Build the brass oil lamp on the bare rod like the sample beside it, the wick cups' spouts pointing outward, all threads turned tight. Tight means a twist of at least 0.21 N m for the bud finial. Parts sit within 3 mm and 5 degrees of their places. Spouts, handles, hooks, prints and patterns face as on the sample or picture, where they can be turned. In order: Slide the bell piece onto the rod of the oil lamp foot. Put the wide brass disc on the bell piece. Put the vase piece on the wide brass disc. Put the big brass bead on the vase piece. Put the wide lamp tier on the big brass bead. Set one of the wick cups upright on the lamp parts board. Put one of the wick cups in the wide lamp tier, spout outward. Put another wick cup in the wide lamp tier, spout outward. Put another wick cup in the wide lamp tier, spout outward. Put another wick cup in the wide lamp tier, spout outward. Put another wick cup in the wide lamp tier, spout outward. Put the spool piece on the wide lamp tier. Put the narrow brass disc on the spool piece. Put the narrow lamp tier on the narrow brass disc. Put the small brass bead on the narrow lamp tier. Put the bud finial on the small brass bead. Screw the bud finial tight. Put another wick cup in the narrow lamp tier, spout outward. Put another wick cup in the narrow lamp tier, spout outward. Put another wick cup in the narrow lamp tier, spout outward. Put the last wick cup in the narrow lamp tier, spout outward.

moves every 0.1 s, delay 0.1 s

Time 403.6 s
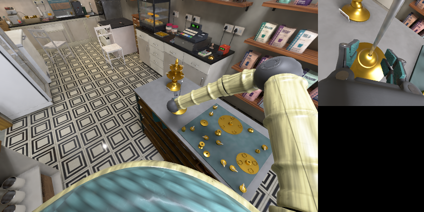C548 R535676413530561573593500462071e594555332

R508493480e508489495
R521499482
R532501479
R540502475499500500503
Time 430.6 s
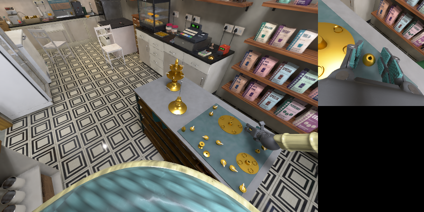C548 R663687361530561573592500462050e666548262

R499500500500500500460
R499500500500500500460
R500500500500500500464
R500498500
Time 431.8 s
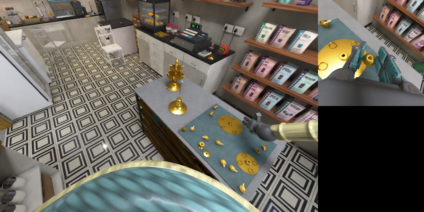C548 R647670369530561573592500461035e655530271

R456474521e472476527
R456475520e470477527
R455475521e469477526
R455476521e467478525
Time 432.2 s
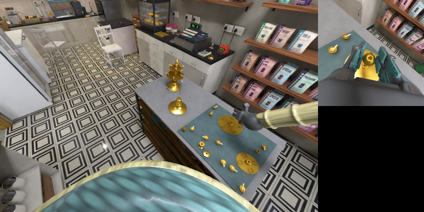C548 R628660378530561573592500462035e642520283

R455476521e466478523
R455475521e464478521
R456475521e463478520
R456475521e462479519
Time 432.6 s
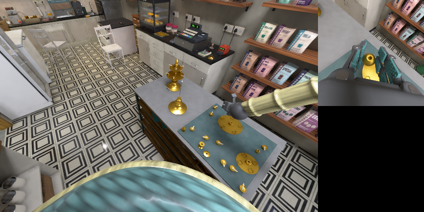C548 R606648388531562573592500461035e627511293

R456474521500499500500e462479516
R456475520e461480515
R455475520e460481514
R455476520e459483513
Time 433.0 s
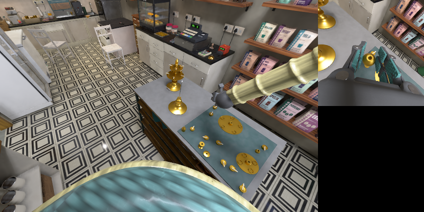C548 R589639396530562573593500462035e610502300

R456475521e459483510
R456475521e459484509
R456475520e459485507
R456475521e459486506
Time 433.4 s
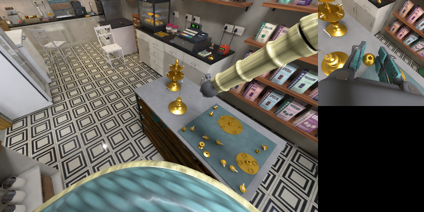C548 R570629405530562573592500462035e592495304

R456475521
R456475521
R456477520
R458479520e463494504
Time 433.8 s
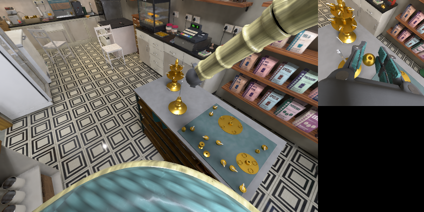C548 R551618414530562573592499462035e575491306

R463485517e468498505
R472493512e477502506
R484503507
R494509503
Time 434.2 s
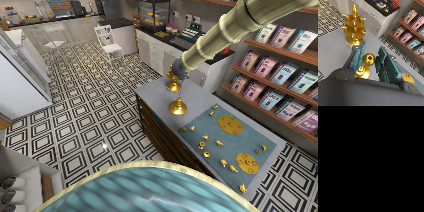C548 R537614421530562573592499462035e564491308

R500508500
hold
hold
hold
